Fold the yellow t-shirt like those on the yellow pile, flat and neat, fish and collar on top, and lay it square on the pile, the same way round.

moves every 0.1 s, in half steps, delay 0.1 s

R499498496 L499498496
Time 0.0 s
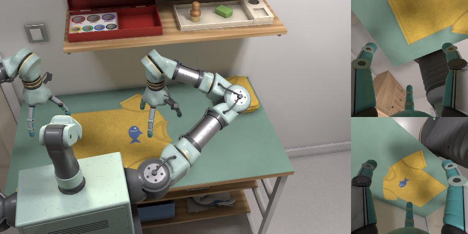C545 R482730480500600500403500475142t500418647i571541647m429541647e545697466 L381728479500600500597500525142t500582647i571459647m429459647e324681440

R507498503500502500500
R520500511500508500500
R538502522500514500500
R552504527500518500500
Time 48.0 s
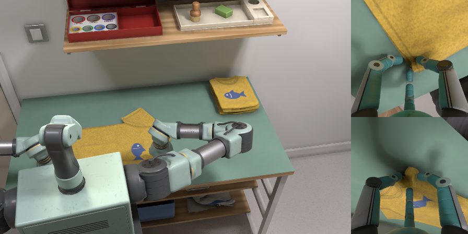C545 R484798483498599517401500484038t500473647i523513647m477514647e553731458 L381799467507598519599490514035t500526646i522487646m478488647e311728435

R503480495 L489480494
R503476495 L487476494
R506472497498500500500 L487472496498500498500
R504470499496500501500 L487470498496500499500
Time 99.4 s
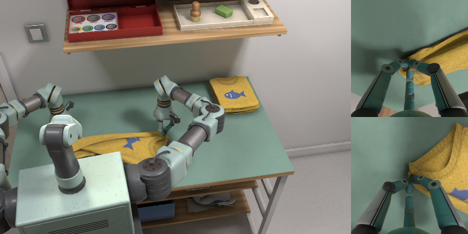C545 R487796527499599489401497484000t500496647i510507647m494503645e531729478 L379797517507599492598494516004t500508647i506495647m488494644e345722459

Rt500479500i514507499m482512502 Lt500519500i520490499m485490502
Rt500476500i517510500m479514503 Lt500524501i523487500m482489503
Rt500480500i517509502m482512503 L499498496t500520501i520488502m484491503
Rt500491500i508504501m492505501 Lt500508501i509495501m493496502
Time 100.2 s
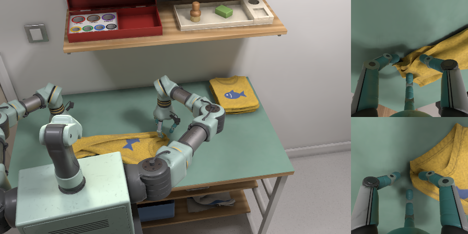C545 R487796527499599489401497484046t500469646i527515646m473516646e531729478 L379797517507599492598494516050t500533646i528483646m472483646e345722459

Li491505498
Li496502499m504502499
Lt500499501i500500501m500500501
R499494496 L497496496t500500501i502499501
R502482498502500502500 L497490494t500501501i502499501m498499501
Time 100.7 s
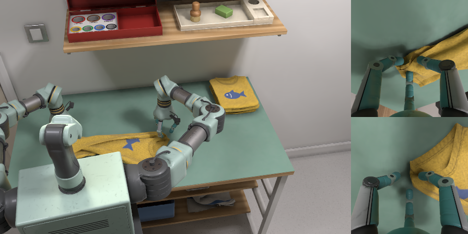C545 R487796527499599489401497484045t500469646i526515646m474515646e531729478 L379797517507599492598494516033t500527645i520488645m480488645e345722459

R504466497504500501500 L493480495502500502500i502499501m499499501
R504454497506500501500 L491470494504500501500m499499501
R503450491508500501500 L489466494506500501500m499499501
R498454476508500501500 L488464492506500501500t500506501i507496501m493496501
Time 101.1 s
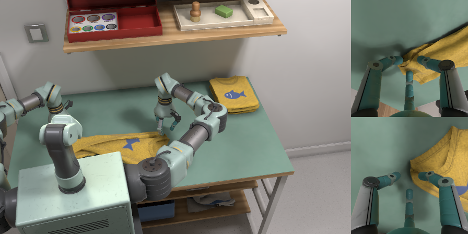C545 R487791527498600491401497484045t500469646i526515646m474515646e533727477 L378794517506600494599495516036t500527646i522487646m478487646e343720459

R492458457510500500500 L488466488506500501500
R485462429510500498500 L488466476506500501500
R481468408509500496500 L489468461506500501500m498499500
R477474394508500497500 L489470449506500501500
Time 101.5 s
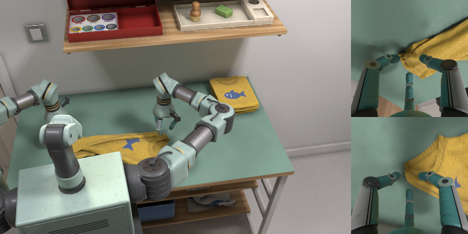C545 R486785519498600497401498484045t500469646i526515646m474515646e538724474 L376789515506600498599495516049t500533647i528484646m472483647e338716457

R477484392 L491476441504500501500
R478492398502500500500 L493482440504500501500
R479498406 L498488443
R478504412 L499492447e470504481
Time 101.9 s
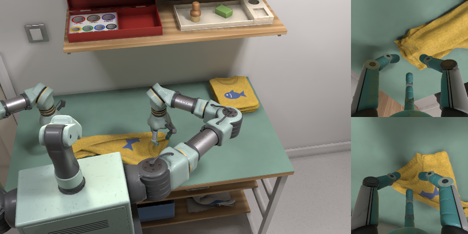C545 R482782501500600500401500484045t500469646i526515646m474515646e544724469 L375785505505600501599495516050t500533647i528483646m472483647e329713452

R479508418 L499494451
R481512426 L500496453
R484514432 L500498457
R486514444 L502498465
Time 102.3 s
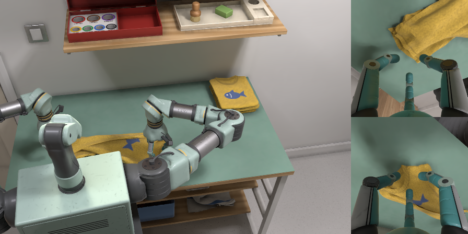C545 R479784488500600500401500484045t500469646i526515646m474515646e546726467 L375785497505600501599495516050t500533647i528483646m472483647e323713448

R488512453 L501496471
R491508471 L501496482
hold
hold
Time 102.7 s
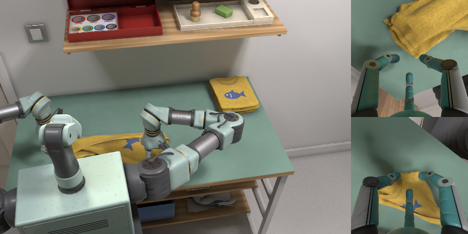C545 R477786481500600500401500484045t500469646i526515646m474515646e546728466 L375784493505600501599495516050t500533647i528483646m472483647e321713446

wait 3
L500498498
hold
hold
R501492508t500502500i498498500m503499500 L513494496500504500500t500497499i498502499m503502499
R506488519t500508497i490494496m511494496 L527490493500508500500t500489497i487508496m513508496
R508484535t500502499i497498499m504498499 L545486488500512500500t500497499i497502499m503502499
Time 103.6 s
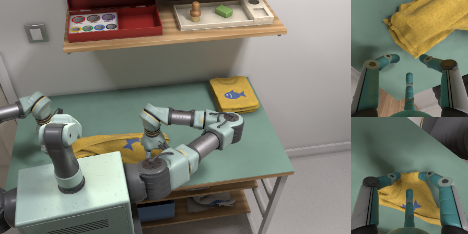C545 R477787481500600500401500484044t500470646i526515646m474515646e546728467 L375784493505600501599495516049t500533646i528484646m472484646e321713446

R512482545t500508498i490494496m510494496 L552484487502516498500t500490497i487507495m513507495
R512482553t500499501i501500501m499500501 L562482485502518498500t500503502i504497502m496498502
R513482559t500497502i505503502m495503502 L568482484502520498500
R512486565502500498500 L576482484502522498500
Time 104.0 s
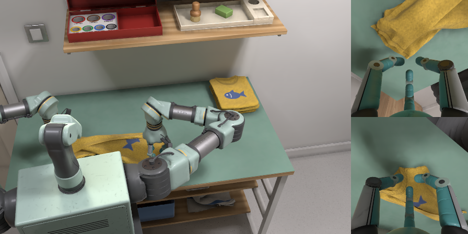C545 R479784488499600500401499484026t500477645i518510643m483510644e546726467 L384782491505600501600495507028t500524644i518489643m482489643e325712449

R512488569 L582484483502526498500
R513492571 L590486482502528498500
R513494571 L594488481502528498500
R511498571 L598490480504528497500
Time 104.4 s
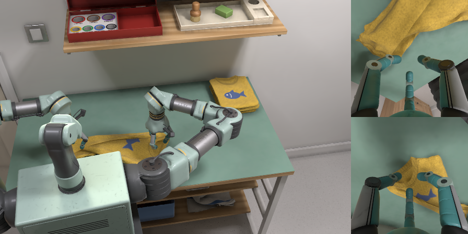C545 R481782500500600500401500484039t500472647i524514646m477514646e544724469 L398780489507600501599494492041t500529647i525485646m476486646e334710455

R509502572 L600490482504530497500
R508510568 L602492482504532497500
R505516564 L603494484502532498500
R506520556 L605498483502532498500
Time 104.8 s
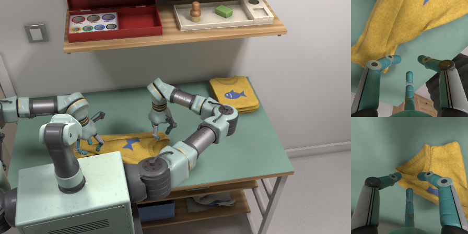C545 R483783513500600500401500484040t500472647i524514646m476514646e540724472 L416778486508600501596493475041t500529647i525485646m476486646e346709460

R503520550 L605500485504532499500
R503518542 L605504485504532499500
R502516532 L603508486504532499500
R501510518 L599514486504532497500e589522510
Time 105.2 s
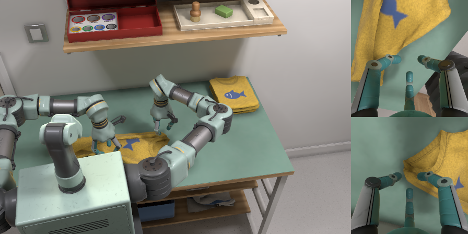C545 R484787523500600500401500484040t500472647i524514646m476514646e536726475 L434779484508600501590493456041t500529647i525485646m476486646e363709465

Re491498508 L595516487504530497500
R498498500 L592520490504528497500
L588518490504528499500
L582522491504526499500
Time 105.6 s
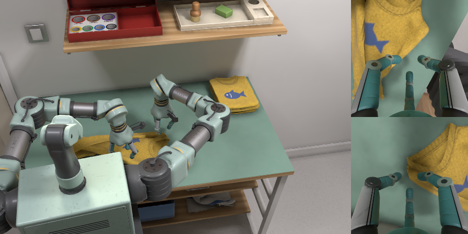C545 R485789525500600500401501484040t500472647i524514646m476514646e535726476 L451782482509600501580493441041t500529647i525485646m476486646e378712466

L576522492504524499500
L568520492504522497500
L562518493504520497500
L552516493502518500500e555526488
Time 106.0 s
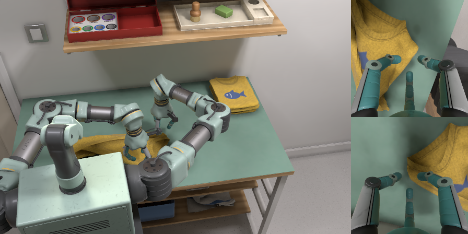C545 R485789525500600500401500484040t500472647i524514646m476514646e535726476 L465786481510600501570494429041t500529647i525485646m476486646e392715465

L542514495502514500500e545568488
L526508495e523570490
hold
hold
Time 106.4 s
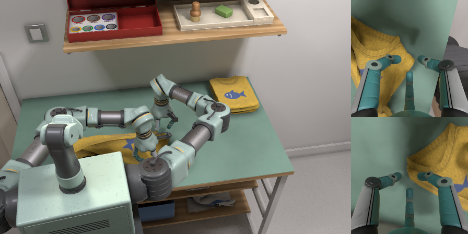C545 R485789525500600500401500484040t500472647i524514646m476514646e535725476 L473789481510599501564494423041t500529647i525485646m475486646e399723463

hold
hold
R498502498 L498502498
R496506499 L498508498
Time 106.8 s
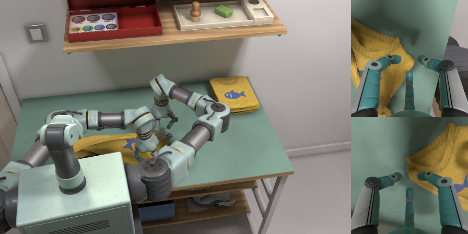C545 R485789525500600500401500484040t500472647i524514646m476514646e535725476 L474789481510599501564495423041t500529647i525485646m475486646e400725463

R494514499 L495514497
R492518499 L495518497502500498500
R491522497 L493520497
R489524498 L493522497
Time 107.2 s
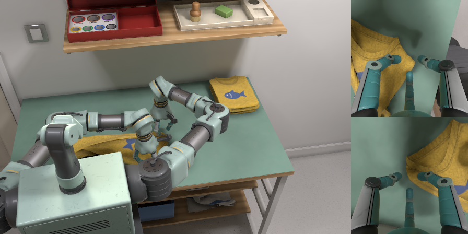C545 R484792526500600500401500484040t500472647i524514646m476514646e534727477 L473792481511599502564495423041t500529647i525485646m475486646e399726463

R491524497500500502500 L493522497502500498500
R492522499 L493522497
R494520499 L493518497
R492516499 L493514497500500498500
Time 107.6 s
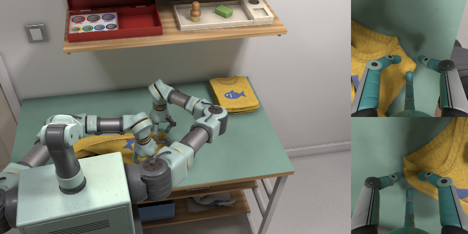C545 R483796526500600500401500484040t500472647i524514646m476514646e533729477 L473796481512599502563494423041t500529647i525485646m476486646e398729463

R494508499500500500500
hold
L500498498
L500498498
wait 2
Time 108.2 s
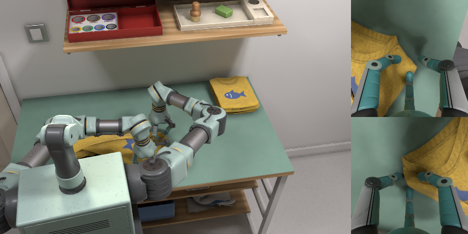C545 R482798526499600500401500484040t500472647i524514646m476514646e532731477 L472798481513599502563494423041t500529647i525485646m475486646e397731463

R499498496 L499500496
R499500496 L499502496
R499504496 L500502498
R500504498 L500502498
R500504498 L498502498
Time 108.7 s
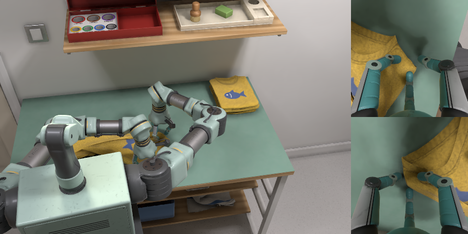C545 R482799526499600500401500484040t500472647i524514646m476514646e532731477 L472799481513599502563494423041t500529647i525485646m475486646e397731462

R498504498 L500504498
R498504498 L498504498
R498504498 Lm499499501
R500502498
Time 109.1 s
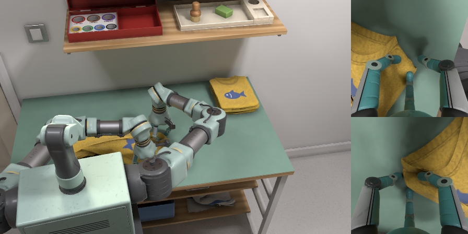C545 R482800526499600500401500484040t500472647i524514646m476514646e532732477 L472799481512599502563494423041t500529647i525485646m475486646e397732462

R500502498 L500502498
R500502498i500500501
R500502498
Lm499498501
hold
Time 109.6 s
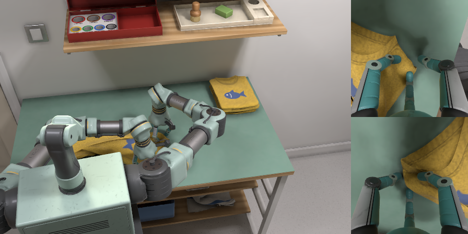C545 R482801526499600500401499484040t500472647i524514646m476514646e532732477 L472799481512599502563494423041t500529647i525485646m476486646e398732462

Lm498498502
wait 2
Rt500505500i496498500m504498500 Lt500495500i497502501m504502501
Lm504502500
Rt500505500 L500502498t500495500i496503500m504503500
Rt500505500i496498500m504498500 Lt500495500i495503500m505503500
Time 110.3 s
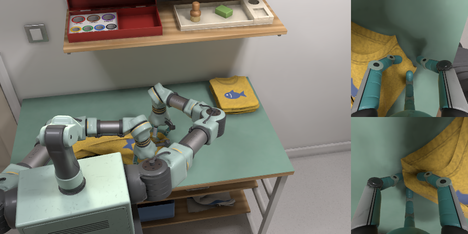C545 R482801526499600500401499484034t500476647i523513646m479512646e532732477 L472799481512599502563494423035t500525647i523487647m478487647e398732462

Rt500505500m504498500 L500500498t500495500i495503500
Rt500505500i500501500m504498500 Lt500495500i495503500m504502500
Rt500505500i501501500m504498500 L500500498t500495500i495503500m504502500
Rt500505500m504497500 Lt500495500i495503500m504502500
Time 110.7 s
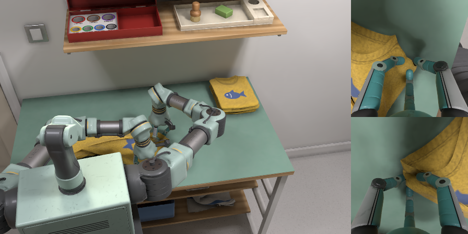C545 R482801526499600500401499484026t500482647i522513646m483510646e532732477 L472799481512599502563494423024t500519647i517490647m481489647e398732462

Rt500505500m504497500 Lt500495500i495503500m504502500
Rt500505500i501500501m504497500 Lt500495500i495503500m504502500
R500502498t500505500m504498500 Lt500495500i495503499m504503500
Rt500505500m504498500 L500500498t500495500i494503499m504503500
